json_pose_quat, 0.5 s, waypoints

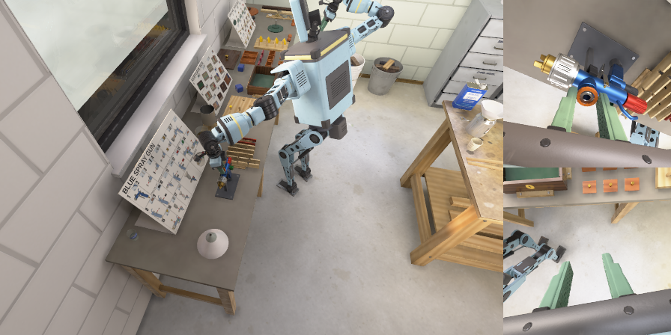R 268 -416 1162, 26 21 -94, 65 -76 1, 40. L -8 828 1003, -15 -15 -98, 70 -71 0, 27. Base. Camera -654 1340 2079, 40 -45 -79, -74 -67 1
{"right": {"position": [0.268, -0.416, 1.162], "rotation": [0.053, -0.925, -0.340, -0.160], "gripper": 0.040}, "left": {"position": [-0.008, 0.828, 1.003], "rotation": [0.041, 0.919, 0.379, -0.099], "gripper": 0.027}, "base": [0.000, 0.000, 0.000]}

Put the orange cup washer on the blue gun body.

{"left": {"position": [-0.012, 0.826, 1.002], "rotation": [0.022, 0.924, 0.380, -0.043], "gripper": 0.022}}
